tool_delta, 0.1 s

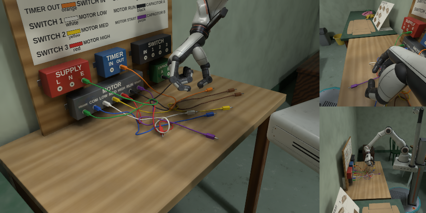R 100 370 779, 23 83 -50, -94 5 -35, 10, tips 24 44 155, 25 89 157, 9 62 105, -14 57 94, -30 56 85. Base. Camera 497, -2 48 88, 100 4 0

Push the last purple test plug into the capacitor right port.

R506502523507498483499t500500500i500499500m500500500r500500499l500500500 B500500500
